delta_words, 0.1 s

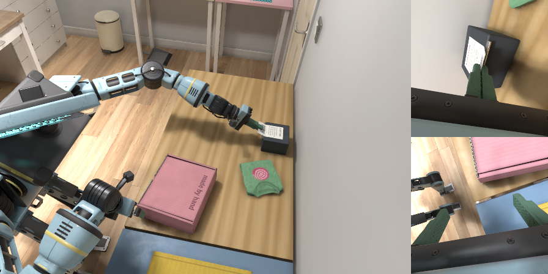R -226 892 542, 10 92 37, 95 2 -32, 110. L 272 945 993, 89 41 -21, -40 91 9, 0. Base. Camera 1813, 3 71 70, 100 -4 0

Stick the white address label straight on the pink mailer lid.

R right 1 L left 1 down 7 tipleft 1 open 3 B500500500
